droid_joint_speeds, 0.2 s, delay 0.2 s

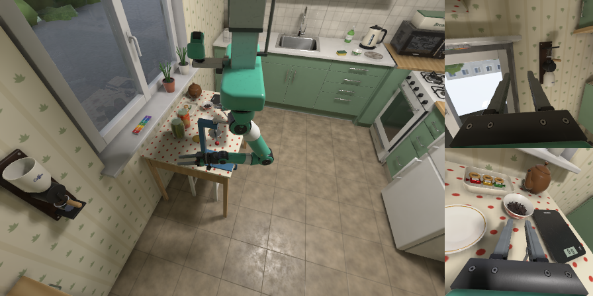R joints 84 -6 88 -120 47 -91, 190 -563 88, 69 -56 -46, -50 -83 26, 26. L joints 6 -38 136 5 -14 -5, 318 228 285, 99 8 -10, -8 100 0, 38. Torso joints 324. Base. Camera 26 906 1174, 5 -66 -75, -100 -7 0

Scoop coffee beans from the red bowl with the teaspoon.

[-0.29, 0.41, -0.08, -0.61, 0.58, -0.07, 0.68, 0.00, 0.00, 0.00, 0.01, 0.00, -0.01, 0.53, 0.000, 0.000, 0.000, 0.00]
